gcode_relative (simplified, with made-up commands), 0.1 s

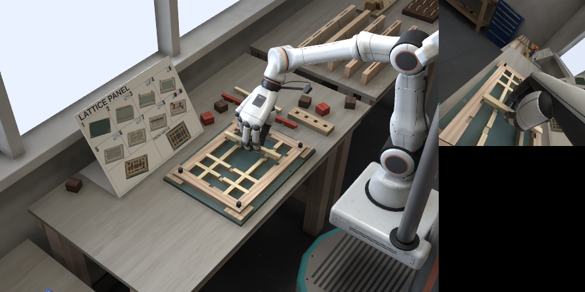R 470 198 63, 1 3 -100, 0 100 3, 9, tips 21 51 177, 34 80 178, 9 82 178, -14 61 80, -31 59 72. Base. Camera -312 1368 1318, 47 -58 -67, -78 -63 0

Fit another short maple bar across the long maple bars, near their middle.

G91 G1 X0.1 Y-0.2 Z-0.9 A0.0 B0.0 C0.0 S0.0
